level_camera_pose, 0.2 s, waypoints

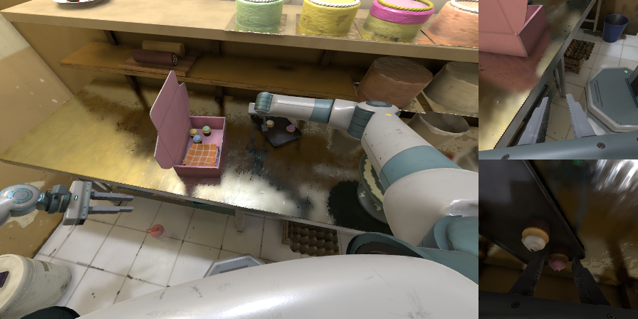R 121 613 722, 9 76 65, -99 1 13, 54. L -405 623 243, 67 70 24, 33 0 -94, 33. Base. Head -12 54. Camera 661, 0 81 58, 100 0 0
R530653430509576565401501513054 L399656311567570524533500406033 B500500500 E500500

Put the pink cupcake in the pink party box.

R531657434509576565401501512054 L399656311567571524533500406033 B500499500
